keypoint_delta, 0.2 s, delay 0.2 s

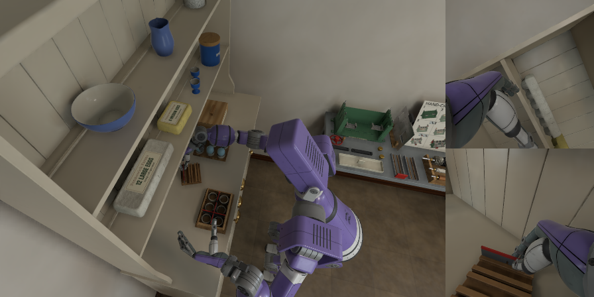R -220 1141 716, -2 92 -38, -99 -7 -12, 0, tips 15 39 125, 24 53 126, 6 53 126, -10 40 65. L -84 803 267, -32 -11 94, 94 -12 31, 96, tips 15 12 123, 21 -106 124, 4 -106 125, -13 -107 122. Base. Camera 1197, 0 80 60, 100 0 0

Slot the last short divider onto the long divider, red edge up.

R506473492508501502499500499t502518493i498492496m499491495r500500496 L500500500 B500500500
